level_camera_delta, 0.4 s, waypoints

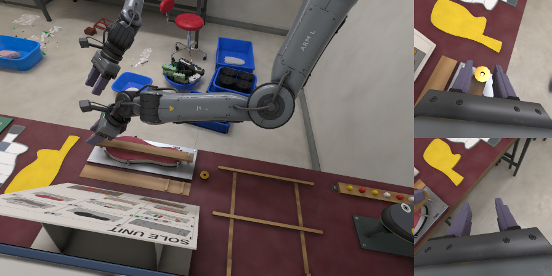R -362 534 582, -53 72 -45, -64 0 77, 47. L -310 565 390, -70 71 -5, -7 0 100, 40. Base. Camera 646, 8 81 58, 99 -10 0

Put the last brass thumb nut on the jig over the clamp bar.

R500500500 L513480501500499500500 B500500500
